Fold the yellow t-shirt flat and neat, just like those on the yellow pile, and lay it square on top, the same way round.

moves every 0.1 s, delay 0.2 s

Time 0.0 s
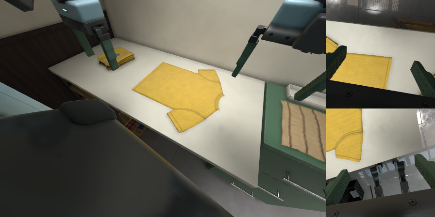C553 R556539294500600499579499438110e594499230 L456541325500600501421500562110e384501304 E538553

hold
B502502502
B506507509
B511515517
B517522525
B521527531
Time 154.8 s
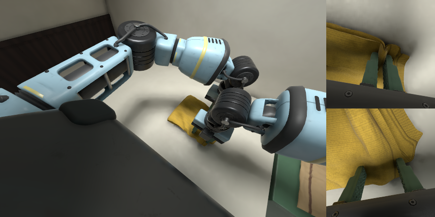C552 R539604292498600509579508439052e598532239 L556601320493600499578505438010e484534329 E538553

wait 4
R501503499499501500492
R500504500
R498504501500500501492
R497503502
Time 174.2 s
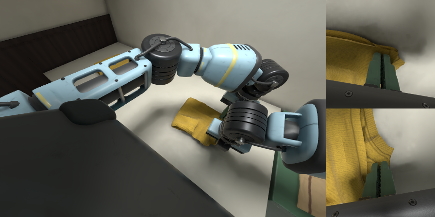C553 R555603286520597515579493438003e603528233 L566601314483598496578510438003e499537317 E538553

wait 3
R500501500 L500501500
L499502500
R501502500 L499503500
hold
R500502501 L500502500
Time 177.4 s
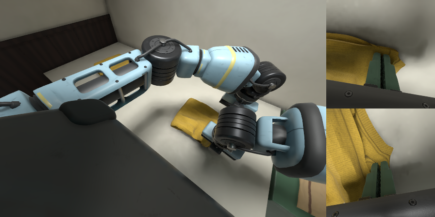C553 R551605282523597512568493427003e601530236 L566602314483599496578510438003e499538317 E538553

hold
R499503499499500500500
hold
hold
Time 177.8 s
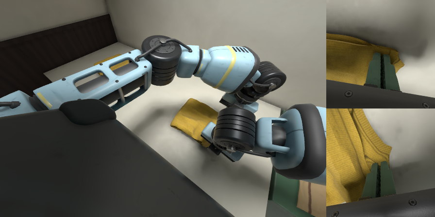C552 R551605281523597512566493425003e601530236 L566602314483599496578510438003e499538317 E538553

R500503499
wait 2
R500499499500499501540
R499494499500498502540
R499490499499498502540
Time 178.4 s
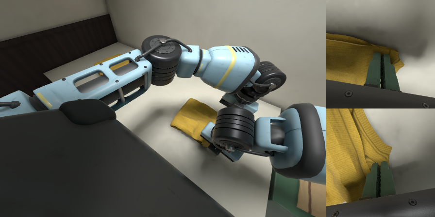C553 R550604281523597511567493426005e601530236 L566602314483599496578510438003e499538317 E538553

R499488500499497502540
R499488501500497502540
R499488500500497502500
R498489501499497503500
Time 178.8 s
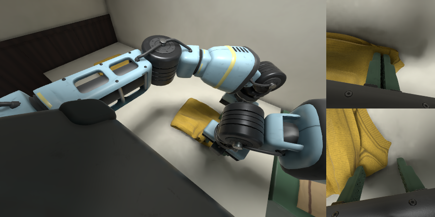C553 R550600280519597511570495429062e602528234 L566602314483599496578510438003e499538317 E538553

R496491502498496504500
R491492506498496504500
R486492511497495504500
R482494514497495504500
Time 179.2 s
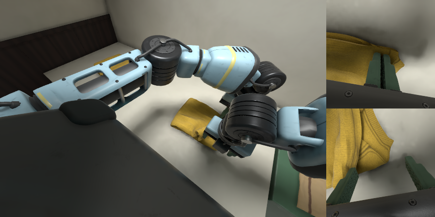C553 R548596281514598511574497432081e603527233 L566602314483599496578510438003e499538317 E538553

R481496515497496505500
R484498513498497504500
R488500510499498502500
R491503508
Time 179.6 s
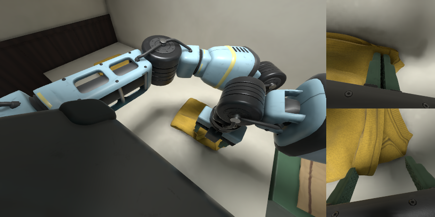C553 R541593287506600507578499437081e599527238 L566602314483599496578510438003e499538317 E538553

R492504507500499500500
R494504506
R495505504
R496506503
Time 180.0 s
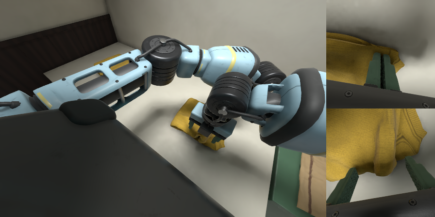C553 R537594291505600506579499439081e595529241 L566602314483599496578510438003e499538317 E538553

R497505502
R498503501
hold
hold
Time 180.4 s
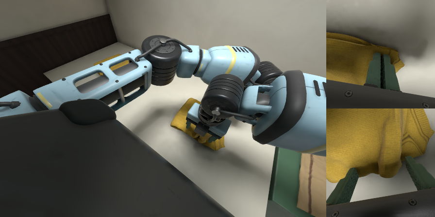C553 R535596292506600506579499439081e594530243 L566602314483599496578510438003e499538317 E538553

hold
R501500501500500500492
R501500502
R500500502500500500492
R500500502500500500492
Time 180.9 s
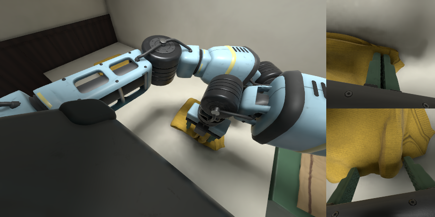C553 R535596292506600506579499439073e593530243 L566602314483599496578510438003e499538317 E538553

R500501503501501501494
R500501503
R499502502500500500500
R498504502
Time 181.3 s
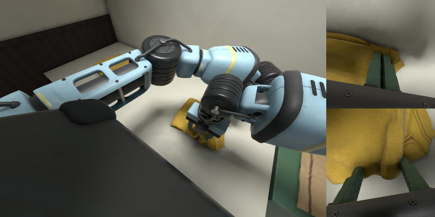C553 R535597293505600507579501438062e593531243 L566602314483599496578510438003e499538317 E538553

R499507502
R499508502e496500503
R498507502e496500503
R498506501
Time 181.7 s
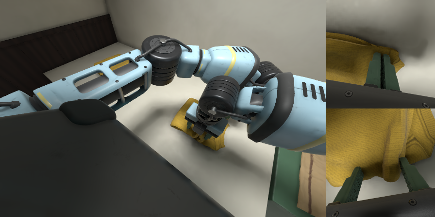C553 R535599294505600507579500438062e593532244 L566602314483599496578510438003e499538317 E538553

hold
hold
hold
R502499500500500500522
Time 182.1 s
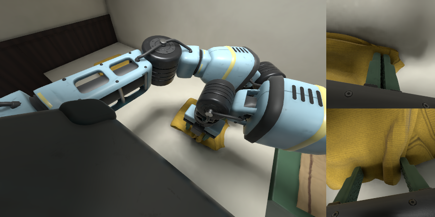C553 R534601294505600507579500438062e592532245 L566603314483599496578510438003e499538317 E538553

R503498499
R504497498
R504496497
R505495498
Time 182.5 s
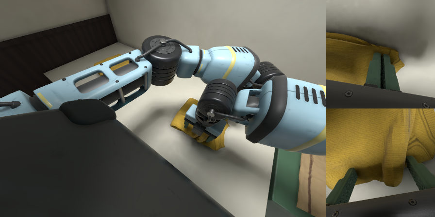C553 R535600294505600507579500438084e592532245 L566603314483599496578510438003e499538317 E538553

R506494500
R508492502502500499500
R509492504503500498500
R510493506502500498500
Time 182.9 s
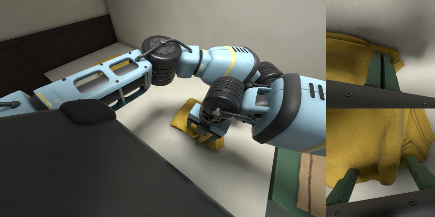C553 R537598293505600507579500439084e594531243 L566603314483599496578510438003e499538317 E538553

R511494507502500498500
R510496508503500498500
R509498509503500498500
R508500509503500497500
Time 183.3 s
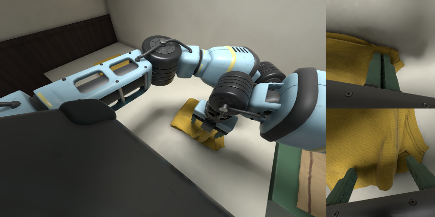C553 R542595296508599511579500439084e595529241 L566603314483599496578510438003e499538317 E538553

R508501509
R507501508502500498500
R505500506
R502500503501500499500
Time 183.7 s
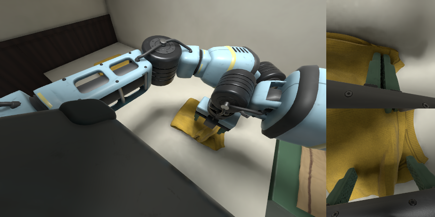C553 R545595300512598515579500439084e596528241 L566603314483599496578510438003e499538317 E538553

R501500501501500500500
hold
hold
hold
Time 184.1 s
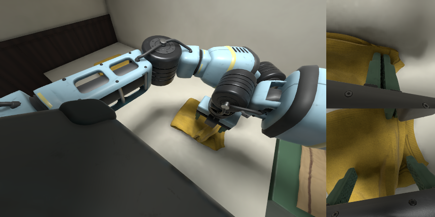C553 R546595301513598517579500439084e596528241 L566603314483599496578510438003e499538317 E538553

R499500502500500499492
R498500504501500499500
R498501505
R499501505502500499492
